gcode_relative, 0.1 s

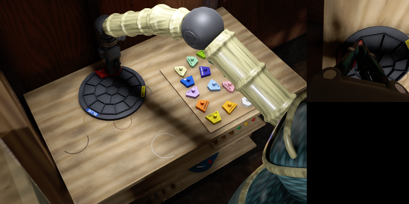R 950 -73 53, 0 0 -100, -99 13 0, 10. Base. Camera 37 391 1188, 47 -34 -81, -63 -78 -4

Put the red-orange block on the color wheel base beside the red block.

G91 G1 X0.0 Y0.0 Z0.0 A0.0 B0.0 C0.0 S21.7
